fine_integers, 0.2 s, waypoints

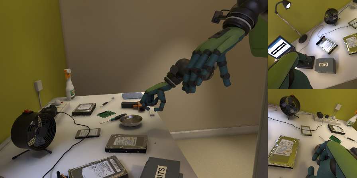R 626 -61 98, 24 21 -95, 77 -63 6, 7, tips 18 31 106, 18 62 108, 6 43 74, -10 40 66, -21 39 60. L 586 227 268, 0 0 -100, -100 0 0, 96, tips 15 12 123, 21 -106 124, 4 -106 125, -13 -107 122, -28 -104 102. Camera 878 607 373, -25 -94 -24, -96 27 -4
62604,-6134,9824,-27230,-13114,-4720,706,1758,3076,10637,1793,6222,10782,606,4342,7406,-977,4005,6621,-2143,3879,5962,58593,22691,26803,-22217,22207,11,9600,1501,1194,12310,2112,-10562,12425,400,-10616,12531,-1257,-10692,12153,-2816,-10435,10223

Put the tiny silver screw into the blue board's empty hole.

63275,-90,5824,-28133,-9306,-6318,460,1753,3198,10632,1796,6090,10789,606,4344,7477,-979,4011,6601,-2096,3895,5982,58592,22676,26807,-22220,22214,-5,9600,1501,1194,12310,2112,-10562,12425,400,-10616,12531,-1257,-10692,12153,-2816,-10435,10223
